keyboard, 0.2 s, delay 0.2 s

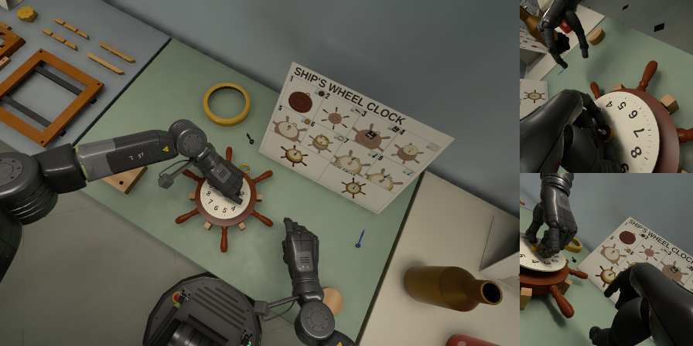R 108 692 70, -9 87 48, 2 -48 87, 30, tips 14 16 125, 15 77 125, 6 43 74, -10 40 66, -22 39 59. L -54 727 183, -1 100 -1, -81 0 58, 16, tips 17 -25 106, 17 -69 108, 6 -44 74, -10 -40 66, -22 -39 60. Base. Camera 788, 6 95 32, 100 -6 0

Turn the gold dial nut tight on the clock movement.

R> x1 L> d1 w1
